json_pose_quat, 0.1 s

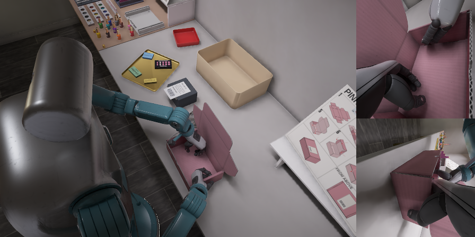R 449 -156 38, 73 -10 -68, 10 99 -4, 4, tips 16 38 122, 21 57 123, 5 57 122. L 457 0 20, -14 11 -98, -74 65 18, 21, tips 15 -29 124, 21 -64 125, 4 -64 125. Base. Camera 135 -437 1030, 28 51 -81, 88 -48 1
{"right": {"position": [0.449, -0.156, 0.038], "rotation": [0.398, 0.036, 0.916, -0.037], "gripper": 0.004, "thumb": [0.016, 0.038, 0.122], "index": [0.021, 0.057, 0.123], "middle": [0.005, 0.057, 0.122]}, "left": {"position": [0.457, 0.000, 0.020], "rotation": [0.042, 0.409, -0.908, -0.081], "gripper": 0.021, "thumb": [0.015, -0.029, 0.124], "index": [0.021, -0.064, 0.125], "middle": [0.004, -0.064, 0.125]}, "base": [0.000, 0.000, 0.000]}

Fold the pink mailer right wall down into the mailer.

{"right": {"position": [0.450, -0.154, 0.030], "rotation": [0.396, 0.036, 0.917, -0.036], "gripper": 0.000, "thumb": [0.017, 0.060, 0.113], "index": [0.020, 0.044, 0.119], "middle": [0.005, 0.052, 0.120]}, "left": {"position": [0.454, 0.005, 0.008], "rotation": [0.044, 0.408, -0.907, -0.096], "gripper": 0.029, "thumb": [0.015, -0.029, 0.125], "index": [0.022, -0.080, 0.128]}}
